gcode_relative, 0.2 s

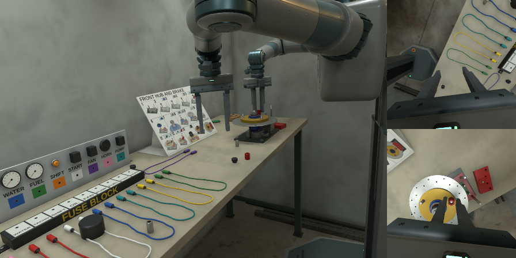R 405 -266 126, 0 0 -100, -79 -62 0, 28. L 428 312 184, 0 0 -100, 91 42 0, 70. Base. Camera 130 1095 394, 42 -88 -24, -91 -41 -9

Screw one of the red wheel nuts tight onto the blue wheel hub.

T1 G91 G1 X-0.4 Y0.1 Z5.0 A0.0 B0.0 C0.0 S34.1
